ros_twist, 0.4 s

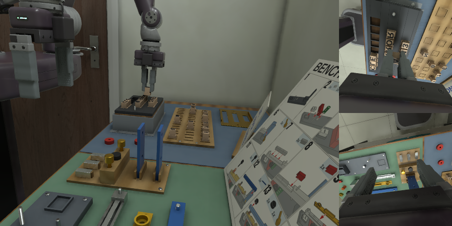R 281 -226 199, 0 0 -100, -1 100 0, 94. L 367 183 121, -2 -5 -100, 100 1 -3, 16. Base. Camera 551 -617 292, -12 95 -30, 99 15 5

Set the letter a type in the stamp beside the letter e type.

right_twist: {linear: {x: -0.002, y: 0.000, z: 0.000}, angular: {x: 0.00, y: 0.00, z: 0.00}}
right_gripper: {position: 0.094}
left_twist: {linear: {x: -0.126, y: -0.032, z: -0.038}, angular: {x: -0.05, y: 0.04, z: 0.00}}
left_gripper: {position: 0.000}
cmd_vel: {linear: {x: 0.000, y: 0.000}, angular: {z: 0.000}}
